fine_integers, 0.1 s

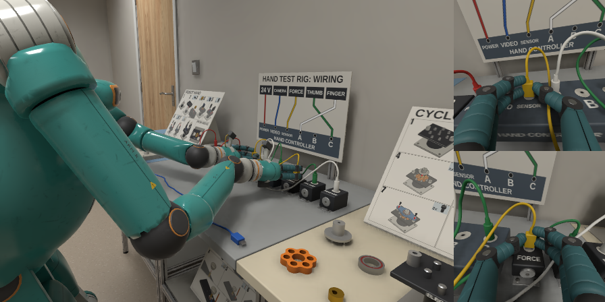R 642 -172 858, 98 -2 -19, 1 -98 19, 9, tips 0 -13 145, 12 13 146, -12 15 147. L 642 22 867, 99 7 -13, 5 -98 -18, 9, tips 0 12 145, 12 -13 146, -12 -15 147. Base. Camera 26 -729 1126, 54 80 -25, 83 -56 1
64210,-17158,85782,23142,1943,19071,922,0,-1274,14508,1152,1257,14570,-1152,1458,14739,64230,2170,86657,-22415,1198,-19553,925,0,1247,14456,1152,-1286,14569,-1151,-1490,14654,0,0,0

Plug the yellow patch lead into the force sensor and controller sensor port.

64296,-17217,85678,23142,1939,19070,0,0,1002,13340,1152,-429,13883,-1151,-624,13825,64365,2180,86540,-22455,1185,-19534,0,0,-904,13322,1152,517,13804,-1152,444,13774,6,-2,0
